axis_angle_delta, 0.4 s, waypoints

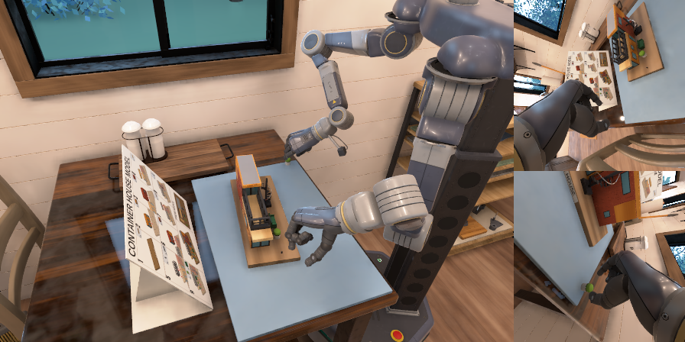R 381 -158 70, 29 -46 -84, 85 53 0, 23, tips 15 20 124, 15 73 125, 6 43 74, -10 40 66, -21 39 60. L 365 439 245, 32 25 -91, -70 71 -5, 19, tips 15 -23 124, 16 -71 125, 7 -43 74, -10 -40 66, -22 -39 60. Base. Camera 413 890 787, 8 -79 -61, -99 -10 1

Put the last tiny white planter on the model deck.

right position: 0.2 -0.3 -0.4; rotation: -0.40 0.92 -0.01 0.1; gripper: 2.3; thumb: 0.0 0.0 0.0; index: -0.1 0.0 0.0; middle: -0.1 0.0 0.0; ring: 0.0 0.0 0.0; little: 0.0 0.0 0.0
left position: 0.0 0.0 0.0; rotation: 0.72 0.00 -0.69 0.1; gripper: 1.9; thumb: 0.0 0.0 0.0; index: 0.0 0.0 0.0; middle: 0.0 0.0 0.0; ring: 0.0 0.0 -0.1; little: 0.0 0.0 0.0
base: 0.0 0.0 0.0
